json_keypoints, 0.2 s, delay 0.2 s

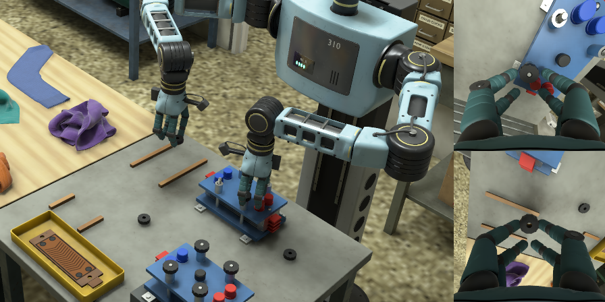R 437 -187 144, 0 0 -100, 92 39 0, 23, tips 19 -20 131, 19 20 132, -19 10 128, -19 -10 128. L 423 78 111, 0 0 -100, -88 -47 0, 35, tips 19 26 131, 19 -25 131, -19 -24 131, -19 24 131. Base. Camera 1441 819 1125, -63 -52 -58, -68 73 9
{"right": {"points": [436.6, -187.1, 264.4, 416.8, -195.3, 144.4, 456.6, -178.3, 144.4], "thumb": [18.6, -19.8, 131.1], "index": [18.6, 19.7, 131.5], "middle": [-18.6, 9.6, 128.3], "ring": [-18.6, -10.1, 128.3]}, "left": {"points": [423.2, 78.2, 231.2, 398.8, 64.7, 111.3, 447.4, 90.6, 111.2], "thumb": [18.9, 25.8, 131.5], "index": [18.6, -25.5, 131.1], "middle": [-18.6, -23.6, 130.6], "ring": [-18.6, 23.7, 130.7]}, "base": [0.0, 0.0, 0.000]}

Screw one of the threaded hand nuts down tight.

{"right": {"points": [436.5, -187.1, 264.5, 423.5, -192.4, 144.5, 449.8, -181.2, 144.6], "thumb": [18.7, -13.8, 129.4], "index": [18.6, 9.4, 128.5], "middle": [-18.6, 11.0, 128.7], "ring": [-18.6, -11.4, 128.8]}, "left": {"points": [413.5, 61.6, 231.4, 413.8, 34.0, 111.4, 413.6, 88.6, 111.3], "thumb": [18.9, 25.5, 131.5], "index": [18.6, -25.5, 131.0], "middle": [-18.6, -25.2, 130.6], "ring": [-18.6, 23.9, 130.7]}, "base": [0.1, 0.0, 0.000]}
